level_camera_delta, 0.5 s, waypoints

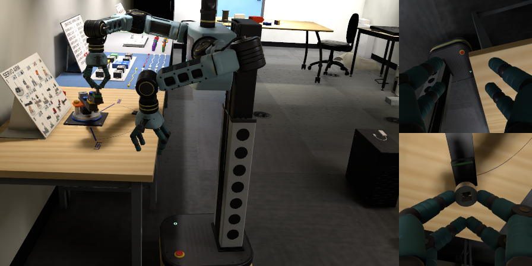R -381 455 1588, 2 100 -8, 94 0 35, 22, tips 19 -18 131, 19 20 131, -19 7 127, -19 -5 127. L -127 539 1213, 4 98 18, -98 0 22, 54, tips 19 35 131, 19 -35 131, -19 -35 131, -19 35 131. Base. Camera 674, 2 37 93, 100 -6 0

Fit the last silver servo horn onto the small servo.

R500510500500499500485t500510497i500482494m500495498r500506497 L500500500t500499500i500500500m500500500r500500500 B500500500
